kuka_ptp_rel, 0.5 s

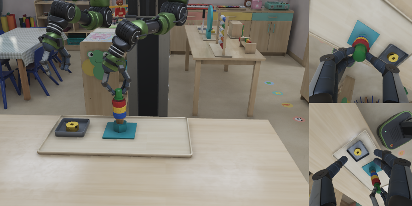R joints 14 -2 112 -11 -71 -164, 493 -340 253, 0 0 -100, -87 49 1, 63, tips 0 -41 146, 12 39 147, -12 39 146. L joints -30 21 72 21 -64 141, 549 -87 189, -2 7 -100, 42 -90 -8, 20, tips 0 18 145, 12 -21 146, -12 -17 146. Torso joints 812. Base. Camera 1701 101 671, -91 -3 -42, -4 100 1

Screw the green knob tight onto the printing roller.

R: PTP_REL {A1 0.00, A2 0.07, A3 -0.07, A4 0.00, A5 -0.02, A6 0.00}
R: GRIP(62.9)
L: PTP_REL {A1 1.12, A2 11.16, A3 -17.94, A4 4.54, A5 -30.57, A6 -58.95}
L: GRIP(4.7)
L: SET_thumb({thumb_x 0.0, thumb_y -7.4, thumb_z -5.2})
L: SET_index({index_x 0.0, index_y 5.8, index_z -4.2})
L: SET_middle({middle_x 0.0, middle_y 5.9, middle_z -3.0})
